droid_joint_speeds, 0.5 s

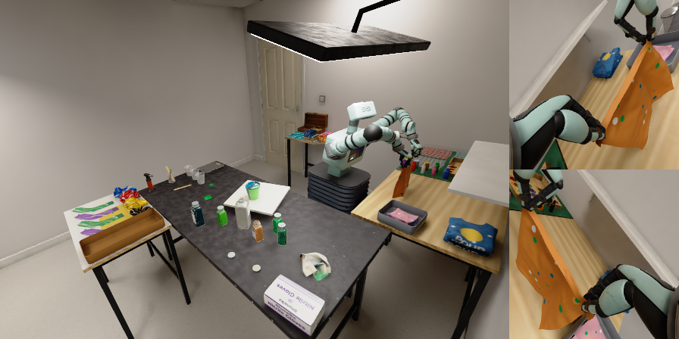R joints 130 41 -92 120 102 -77 115, 405 45 1039, -5 -2 -100, 94 33 -5, 0, tips 12 30 105, 17 41 105, 5 39 106. L joints 140 105 -119 144 101 -69 72, 385 248 1038, -5 1 -100, -97 26 5, 0, tips 12 -34 105, 17 -38 104, 1 -40 107. Torso joints 210. Base. Camera 907 -1463 1704, -74 53 -42, 61 79 -8

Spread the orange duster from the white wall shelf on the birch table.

[0.00, 0.00, 0.00, 0.00, 0.00, 0.00, 0.00, 1.00, 0.000, 0.000, 0.000, 0.000, 0.000, 0.000, 0.000, 0.000, 0.000, 0.00, 0.00, 0.00, 0.00, 0.00, 0.00, 0.00, 1.00, 0.000, 0.000, 0.000, 0.000, 0.000, 0.000, 0.000, 0.000, 0.000, 0.000, 0.000, 0.000, 0.000]
